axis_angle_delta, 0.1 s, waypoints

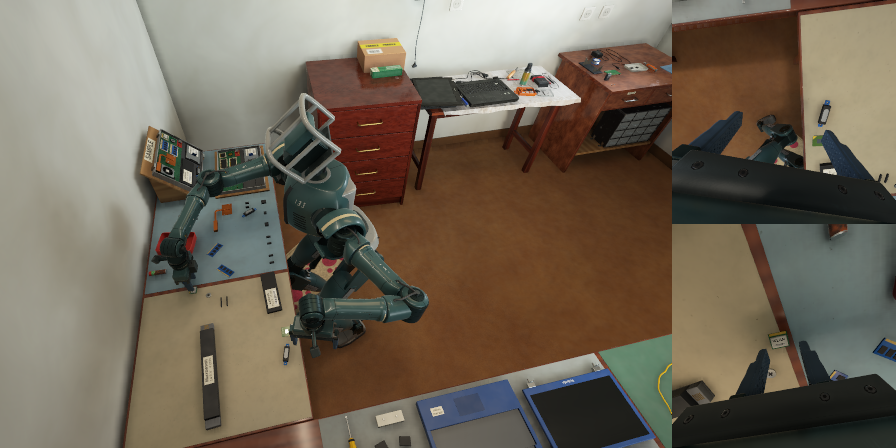R 552 -5 44, -1 0 -100, -35 -94 0, 42. L 265 460 142, -1 0 -100, 83 -56 -1, 110. Base. Camera 434 920 1228, -31 -59 -75, -88 47 0

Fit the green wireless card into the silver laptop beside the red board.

right position: 0.5 0.5 -0.8; rotation: -0.18 -0.42 -0.89 1.1
left position: 0.0 0.0 0.0; rotation: 0.33 -0.91 0.26 0.3
base: 0.0 0.0 0.0
